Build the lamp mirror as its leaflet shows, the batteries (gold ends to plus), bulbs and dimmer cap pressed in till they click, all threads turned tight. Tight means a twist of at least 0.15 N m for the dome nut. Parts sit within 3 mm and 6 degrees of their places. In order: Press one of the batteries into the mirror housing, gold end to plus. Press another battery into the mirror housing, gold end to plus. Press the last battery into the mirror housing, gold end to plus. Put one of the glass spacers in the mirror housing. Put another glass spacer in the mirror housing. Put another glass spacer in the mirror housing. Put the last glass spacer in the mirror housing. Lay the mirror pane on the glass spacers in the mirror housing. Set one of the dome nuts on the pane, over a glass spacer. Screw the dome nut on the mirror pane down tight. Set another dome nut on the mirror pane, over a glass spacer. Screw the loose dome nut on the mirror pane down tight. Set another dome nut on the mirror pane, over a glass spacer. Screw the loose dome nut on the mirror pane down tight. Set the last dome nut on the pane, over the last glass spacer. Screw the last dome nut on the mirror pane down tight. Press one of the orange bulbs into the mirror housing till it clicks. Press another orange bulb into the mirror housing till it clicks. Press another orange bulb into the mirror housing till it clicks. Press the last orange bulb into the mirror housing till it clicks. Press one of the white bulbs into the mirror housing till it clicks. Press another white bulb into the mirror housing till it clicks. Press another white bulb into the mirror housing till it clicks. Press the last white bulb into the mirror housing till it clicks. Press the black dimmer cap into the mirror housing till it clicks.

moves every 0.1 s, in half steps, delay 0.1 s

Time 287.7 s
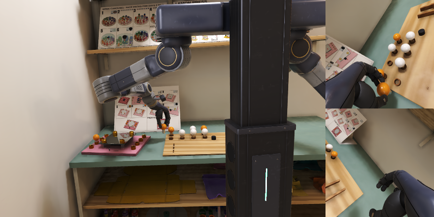C511 R628547567495599513468486594050t515514624i524579626m506579625r490541566l478539560e661550481 L488588585500600501432500427026t514473624i525432625m507432625r490459557l479460552e438525497

L410500447498532500500t505468487r499499499l500499499e490500459
L410500447498534500500e491494469
L410498449500532500500e494494477
L425500456500522500500e494494483
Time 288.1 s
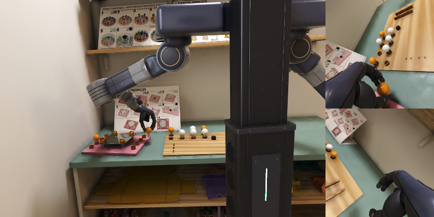C511 R628547567495599513468486594050t515514624i524579626m506579625r490541566l478539560e661550482 L465588572500600501414500449026t515473624i525432625m507432625r490458556l478458551e436526484

L442500466498510500500
L470500481
L491498493
hold
